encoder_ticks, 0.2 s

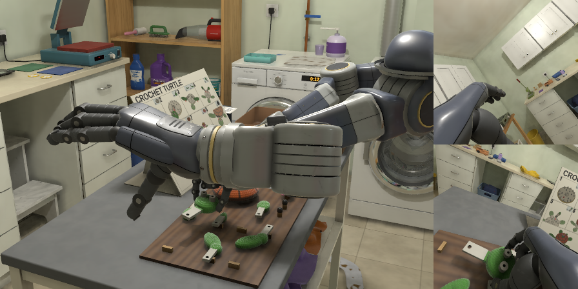R joints -26 78 -95 59 35 -66 104, 488 275 76, 10 28 -96, 99 4 12, 34, tips 15 13 124, 15 80 125, 6 45 63, -10 42 56, -22 42 51. L joints 64 80 65 72 21 -108 -70, 251 743 374, 71 29 -65, -60 -24 -76, 96, tips 15 12 123, 21 -106 124, 4 -106 125, -13 -107 122, -28 -104 102. Torso joints 553. Base. Camera -177 1064 597, 59 -73 -35, -78 -63 0
1751,2931,966,2716,2448,1302,3226,34,15,13,124,15,80,125,6,45,63,-10,42,56,-22,42,51,2778,2961,2789,2863,2292,814,1249,96,15,12,123,21,-106,124,4,-106,125,-13,-107,122,-28,-104,102,553,0,0,2048

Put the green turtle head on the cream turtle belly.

1821,2933,938,2857,2406,1176,3351,18,16,35,121,17,59,121,6,44,63,-10,42,57,-22,42,51,2778,2961,2789,2863,2292,815,1248,96,15,12,123,21,-106,124,4,-106,125,-13,-107,122,-28,-104,102,554,0,0,2048
